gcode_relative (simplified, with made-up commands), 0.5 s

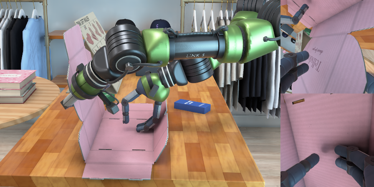R 439 10 27, 47 0 -88, -88 0 -47, 25, tips 0 -22 145, 12 20 147, -12 20 147. L 546 155 149, 25 -85 -46, 76 47 -46, 59, tips 0 38 145, 12 -38 146, -12 -38 147. Base. Camera 370 1125 422, 4 -96 -27, -100 -5 0

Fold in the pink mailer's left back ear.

T1 G91 G1 X0.3 Y0.0 Z-0.2 A0.0 B0.0 C0.0 S46.9
T1 M100 (index) 0.0 1.1 -0.6
T1 M100 (middle) 0.0 1.1 -0.2
T2 G91 G1 X23.3 Y0.2 Z-8.0 A-6.4 B4.3 C3.9 S59.5
